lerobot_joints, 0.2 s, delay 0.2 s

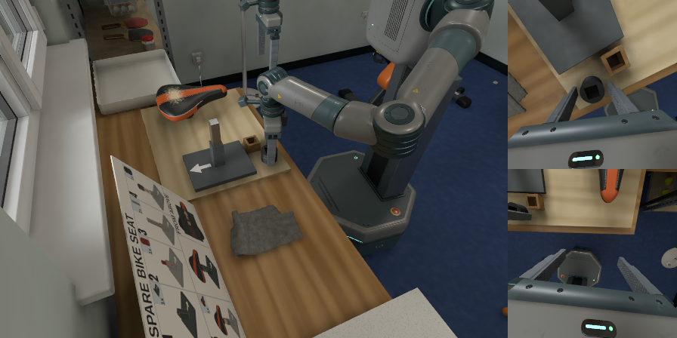R joints 99 30 -94 116 -83 87 -94, 514 -92 205, 0 0 -100, 0 -100 0, 128. L joints 72 40 -83 103 75 -88 48, 592 206 36, 0 0 -100, -24 -97 0, 74. Torso joints 706. Base. Camera 846 925 747, -19 -67 -72, -96 27 0
{"right_j1.pos": 98.8, "right_j2.pos": 30.0, "right_j3.pos": -93.7, "right_j4.pos": 116.4, "right_j5.pos": -83.0, "right_j6.pos": 87.3, "right_j7.pos": -94.0, "right_grip.pos": 100, "left_j1.pos": 71.7, "left_j2.pos": 39.9, "left_j3.pos": -83.0, "left_j4.pos": 103.0, "left_j5.pos": 75.0, "left_j6.pos": -88.3, "left_j7.pos": 48.4, "left_grip.pos": 58, "t1.pos": 705.8, "forward.pos": 0.0, "left.pos": 0.0, "turn_left.pos": 0.0}

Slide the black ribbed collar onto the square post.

{"right_j1.pos": 98.8, "right_j2.pos": 30.0, "right_j3.pos": -93.7, "right_j4.pos": 116.4, "right_j5.pos": -83.0, "right_j6.pos": 87.3, "right_j7.pos": -94.0, "right_grip.pos": 100, "left_j1.pos": 72.1, "left_j2.pos": 39.9, "left_j3.pos": -82.8, "left_j4.pos": 103.1, "left_j5.pos": 75.4, "left_j6.pos": -88.7, "left_j7.pos": 48.4, "left_grip.pos": 31, "t1.pos": 705.9, "forward.pos": 0.0, "left.pos": 0.0, "turn_left.pos": 0.0}
